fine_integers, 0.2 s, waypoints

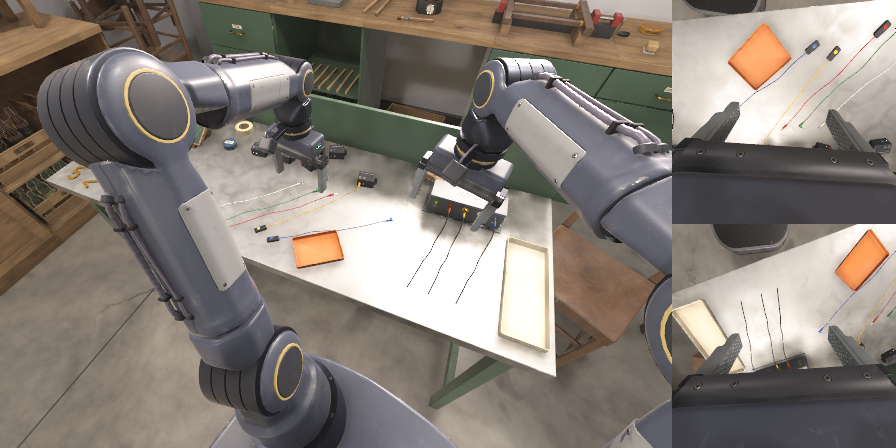R 447 91 272, -1 9 -100, 1 100 9, 110. L 415 406 203, 0 0 -100, -4 100 0, 110. Camera 34 45 685, 51 35 -78, 57 -82 0
44719,9122,27158,-228,-31287,-1337,11000,41469,40594,20348,630,-31370,52,11000

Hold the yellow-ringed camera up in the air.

46225,11679,25736,-632,-30920,-3791,7000,46882,39729,19129,1592,-31397,-7,8000
